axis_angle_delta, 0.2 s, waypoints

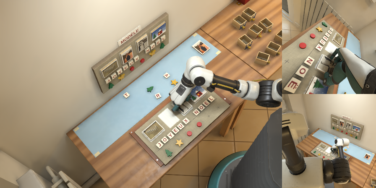R 473 -226 22, -7 -6 -100, 63 77 -9, 32, tips 15 15 111, 16 79 111, 6 45 63, -11 43 56, -22 42 51. Base. Camera 454 399 1298, 15 -45 -88, -98 -16 -8

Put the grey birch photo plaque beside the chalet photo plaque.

position: 0.0 -0.1 -0.1; rotation: -0.92 -0.34 0.20 0.2; gripper: 1.7; thumb: 0.1 1.3 -0.3; index: 0.1 -1.2 -0.2; middle: 0.0 -0.1 0.1; ring: 0.0 0.0 0.0; little: 0.0 0.0 0.0
base: 0.0 0.0 0.0
